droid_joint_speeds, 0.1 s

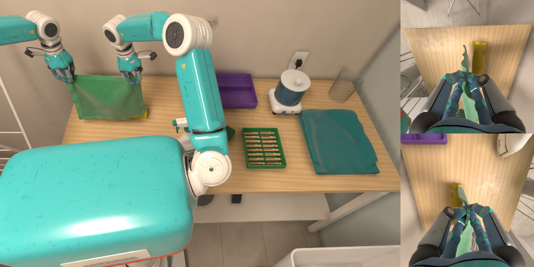R joints 132 27 -127 80 -35 68 99, 478 -84 290, -1 -10 -99, -62 78 -8, 0, tips 0 -5 123, 8 0 124, 0 8 125, -5 0 126. L joints 125 41 -122 81 -44 69 78, 510 157 294, 0 1 -100, 82 58 1, 0, tips 0 5 124, 7 0 123, 0 -9 126, -7 0 126. Torso joints 556. Base. Camera -244 -152 992, 54 -15 -83, -18 -98 7

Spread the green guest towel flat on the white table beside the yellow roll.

[0.00, -0.07, -0.03, -0.08, 0.01, 0.09, 0.06, 1.00, 0.000, 0.000, 0.000, 0.000, 0.000, 0.000, 0.000, 0.000, 0.000, 0.000, 0.000, 0.000, -0.03, 0.01, -0.01, 0.00, 0.01, -0.03, 0.03, 1.00, 0.000, 0.000, 0.000, 0.000, 0.000, 0.000, 0.000, 0.000, 0.000, 0.000, 0.000, 0.000, 0.002, 0.000, 0.000, 0.00]
